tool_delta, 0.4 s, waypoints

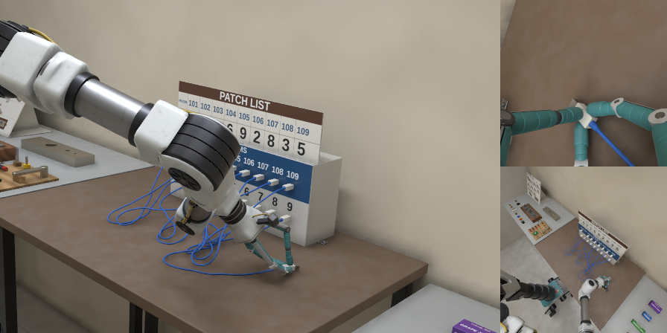R 129 631 1387, 62 71 34, -62 71 -34, 8, tips 0 -7 197, 12 4 198, -12 3 198. Base. Camera 646, 2 28 96, 100 -7 0

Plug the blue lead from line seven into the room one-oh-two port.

R500498498500500500499t500511496i476490490m524491490 B500500500
